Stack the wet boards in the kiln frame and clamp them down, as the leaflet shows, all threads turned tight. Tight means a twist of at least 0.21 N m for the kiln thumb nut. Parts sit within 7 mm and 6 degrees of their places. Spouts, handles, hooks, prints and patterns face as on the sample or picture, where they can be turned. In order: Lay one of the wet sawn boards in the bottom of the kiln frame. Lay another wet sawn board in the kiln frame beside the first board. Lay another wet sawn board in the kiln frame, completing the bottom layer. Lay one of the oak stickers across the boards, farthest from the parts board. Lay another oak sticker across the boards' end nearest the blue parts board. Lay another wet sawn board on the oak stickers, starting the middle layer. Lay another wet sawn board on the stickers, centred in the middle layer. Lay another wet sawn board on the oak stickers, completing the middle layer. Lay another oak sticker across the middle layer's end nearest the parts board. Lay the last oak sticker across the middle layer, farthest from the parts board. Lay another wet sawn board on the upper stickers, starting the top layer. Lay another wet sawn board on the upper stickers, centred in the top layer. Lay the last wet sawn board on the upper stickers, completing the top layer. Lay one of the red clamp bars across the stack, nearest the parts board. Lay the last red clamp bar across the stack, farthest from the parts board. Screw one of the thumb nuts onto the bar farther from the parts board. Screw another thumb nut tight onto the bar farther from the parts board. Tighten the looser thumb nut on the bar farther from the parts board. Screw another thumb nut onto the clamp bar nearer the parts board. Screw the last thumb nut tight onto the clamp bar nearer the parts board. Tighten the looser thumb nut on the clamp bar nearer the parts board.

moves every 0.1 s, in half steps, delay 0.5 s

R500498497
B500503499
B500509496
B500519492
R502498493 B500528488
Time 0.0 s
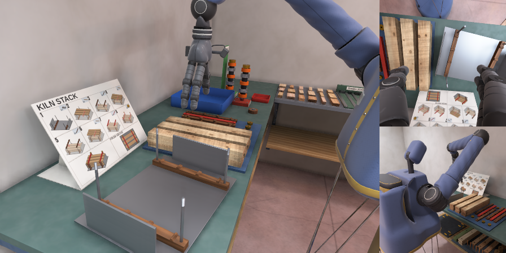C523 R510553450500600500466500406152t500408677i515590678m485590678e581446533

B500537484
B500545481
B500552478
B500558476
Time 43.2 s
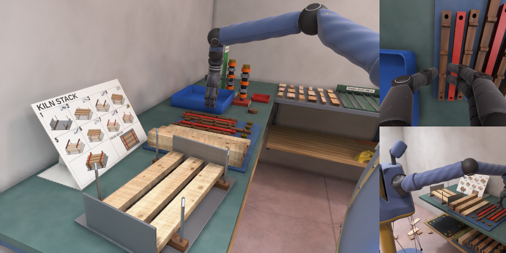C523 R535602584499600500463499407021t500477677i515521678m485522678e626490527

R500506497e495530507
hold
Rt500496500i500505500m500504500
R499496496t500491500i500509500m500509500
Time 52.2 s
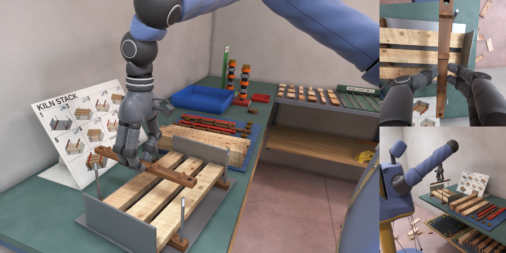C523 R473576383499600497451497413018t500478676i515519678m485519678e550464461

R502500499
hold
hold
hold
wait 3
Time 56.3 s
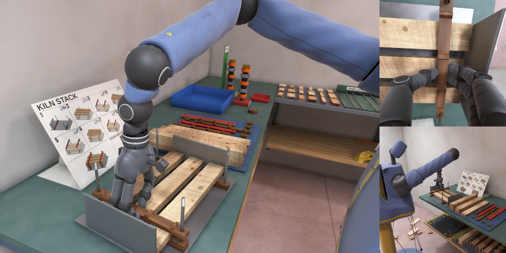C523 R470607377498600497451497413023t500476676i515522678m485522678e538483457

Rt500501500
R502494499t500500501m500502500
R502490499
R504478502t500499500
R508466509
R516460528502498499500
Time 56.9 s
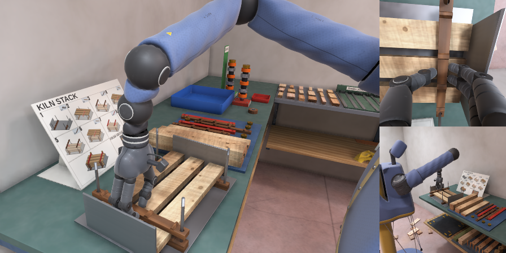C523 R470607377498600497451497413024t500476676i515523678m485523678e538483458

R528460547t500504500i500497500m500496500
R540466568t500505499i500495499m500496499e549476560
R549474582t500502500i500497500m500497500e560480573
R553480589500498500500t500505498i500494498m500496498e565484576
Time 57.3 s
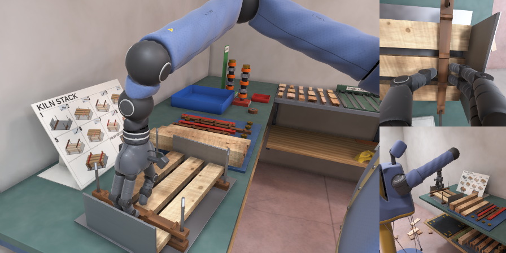C523 R471603378498600497451496413026t500475677i515524678m485524678e540480459

R554484591t500512496i500490497m500491497e568486573
R553482592500498497500t500502500i500498500m500499500e570486569
R551482590t500504499i500497499m500496500e572488565
R551482590502498499500t500493503i500506502m500505502
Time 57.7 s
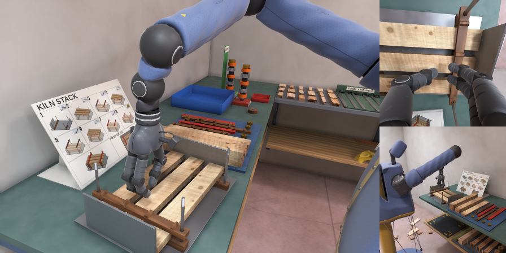C523 R478596392498600498451497413019t500478676i515520678m485521678e550475471

R554482591
R554482591502498499500e578492557
R553482589m500502501e578490551
R553482589502498499500t500499500e581494549
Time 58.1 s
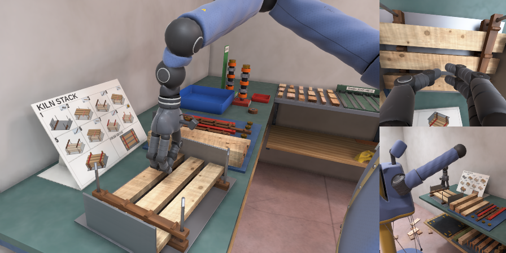C523 R490593412498600497453496412009t500484675i515515677m485517677e566471486

R553486589e582498546
R554490591502498499500e580504544
R554494591e581506542
R556502589502498499500e579510540
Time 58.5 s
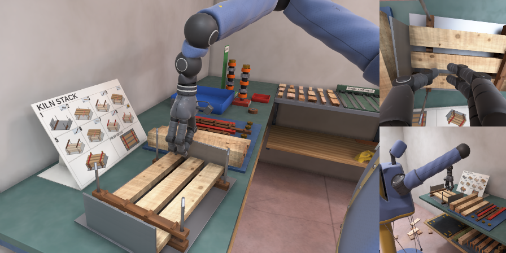C523 R501589433498600497454497411018t500479676i515519678m485520678e584469500

R556506586e579514537
R556508586502498499500e582516537
R559510587e580520534
R560510588502498499500e581518530
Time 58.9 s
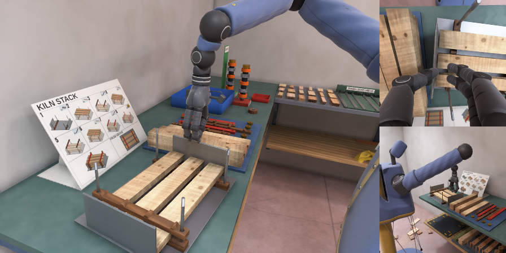C523 R512588453498600498455497411019t500479676i515520678m485521678e602469510

R560512588
R557512588504498499500
R554510588e572522520
R554510588502498499500e572520517
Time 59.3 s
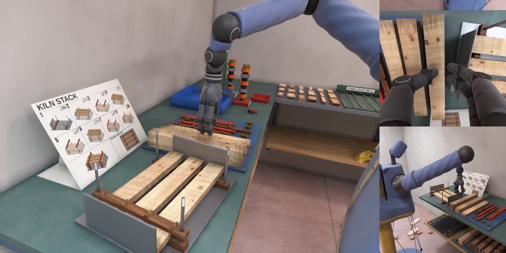C523 R524590472498600498457497410019t500479676i515520678m485521678e620472518

R556512589502498499500e572524517
R556514589502498499500e566526515
R554514591502498499500e563526512
R553512589503496500500e560524509
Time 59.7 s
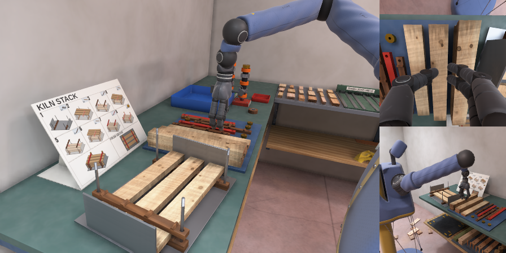C523 R537593492499600498458498409019t500479676i515520678m485521678e638476523

R553512589e556524507
R553510586504498499500e552522505
R549510582e544522505
R540508568
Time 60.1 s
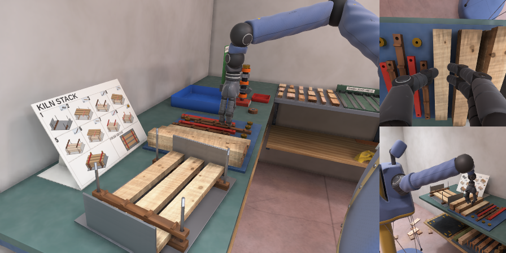C523 R548596513499600498459498409019t500479676i515520678m485521678e653481526

R530506551502498499500
R519502528
R509498513
hold
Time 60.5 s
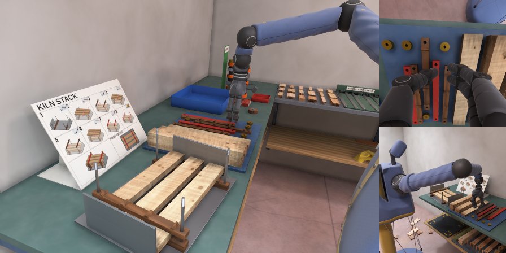C523 R559599532499600499461499408019t500479676i515520678m485521678e665486528

hold
R502498496
hold
hold
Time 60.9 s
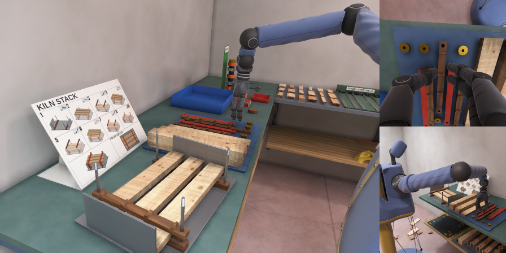C523 R564600540500600499462499408019t500479676i515520678m485520678e669488528

hold
hold
hold
hold
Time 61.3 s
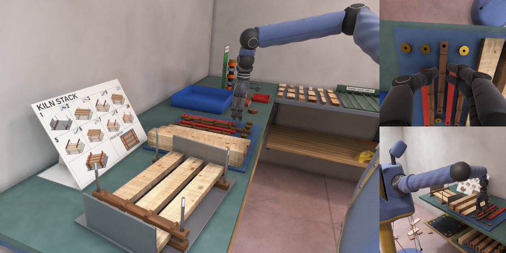C523 R564601540500600499462499408019t500479676i515520678m485520678e669488528

R500496497
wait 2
R500502497
R502512499
R502534499
R504550499e492520507
R503550497
R500538497
R500524497
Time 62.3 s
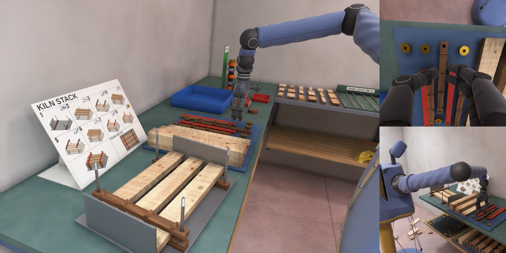C523 R564602540500600499462499408019t500479676i515520678m485520678e669488528

R502508499
hold
R502498496t500495500i500505500m500504500
R499498493t500489500i500511500m500510500
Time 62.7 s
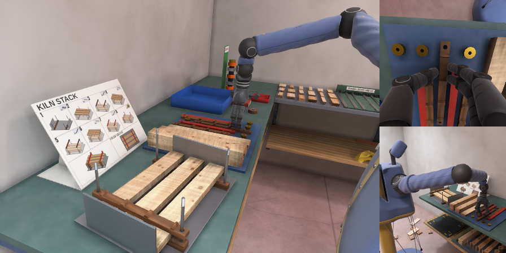C523 R564612541500600499462499408019t500479676i515520678m485520678e667492530

R498496491
R498496491m500509500
R498498491m500506500
R498498491m500505500
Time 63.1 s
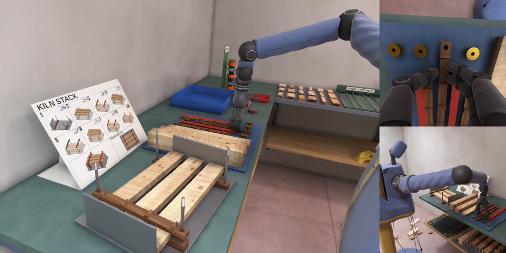C523 R564614541500600499462499408020t500478676i515520678m485521678e667493530

R496496493
R496496493
R498498491
hold
